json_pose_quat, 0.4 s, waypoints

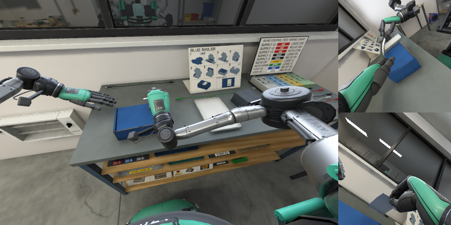R 512 -25 190, 86 5 -51, 50 3 86, 0, tips 15 41 124, 21 51 125, 4 52 125, -12 46 121, -28 49 110. L 545 249 116, 1 -13 -99, -6 99 -13, 30, tips 56 -104 75, 27 -143 97, 4 -154 102, -18 -145 98, -40 -123 85. Base. Head -12 41. Camera 116 -17 497, 68 -15 -72, -20 -98 2
{"right": {"position": [0.512, -0.025, 0.190], "rotation": [0.341, 0.593, 0.633, 0.362], "gripper": 0.000, "thumb": [0.015, 0.041, 0.124], "index": [0.021, 0.051, 0.125], "middle": [0.004, 0.052, 0.125], "ring": [-0.012, 0.046, 0.121], "little": [-0.028, 0.049, 0.110]}, "left": {"position": [0.545, 0.249, 0.116], "rotation": [0.003, -0.029, 0.997, -0.064], "gripper": 0.030, "thumb": [0.056, -0.104, 0.075], "index": [0.027, -0.143, 0.097], "middle": [0.004, -0.154, 0.102], "ring": [-0.018, -0.145, 0.098], "little": [-0.040, -0.123, 0.085]}, "base": [0.000, 0.000, 0.000], "head": [-0.201, 0.720]}

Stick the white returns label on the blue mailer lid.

{"right": {"position": [0.515, 0.029, 0.190], "rotation": [0.343, 0.597, 0.630, 0.360], "thumb": [0.017, 0.056, 0.118], "index": [0.020, 0.042, 0.122], "middle": [0.004, 0.048, 0.123], "ring": [-0.012, 0.045, 0.120]}, "left": {"gripper": 0.029, "middle": [0.004, -0.153, 0.102], "ring": [-0.018, -0.144, 0.098]}}
